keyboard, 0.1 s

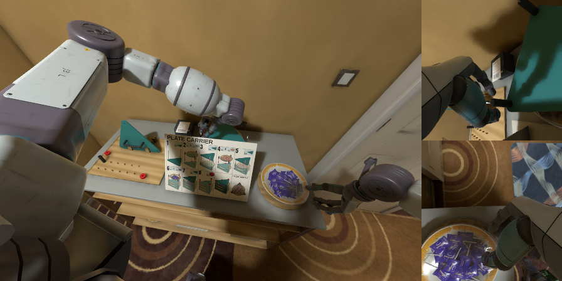R 445 596 256, -51 71 49, 52 70 -49, 48, tips 21 24 153, 30 92 155, 6 93 155. L -46 510 546, -50 85 -14, 35 5 -93, 17, tips 20 -32 153, 29 -83 155, 9 -56 79. Base. Head 22 46. Camera 709, 0 72 70, 100 0 0

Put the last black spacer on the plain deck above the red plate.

R> x1 L> a8 r18 e1
